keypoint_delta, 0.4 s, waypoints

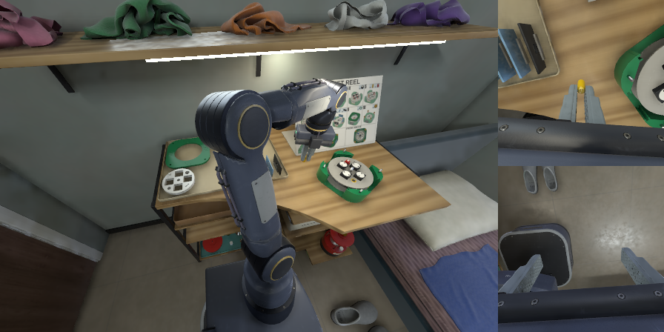R 420 467 -350, 0 100 0, 20 0 -98, 110. L 204 414 429, 0 100 0, 100 0 -9, 10. Base. Head 78 47. Camera 1309, 0 73 68, 100 0 0

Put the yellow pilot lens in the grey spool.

R500500500 L654496449492499501510499500 B500500500 E500500
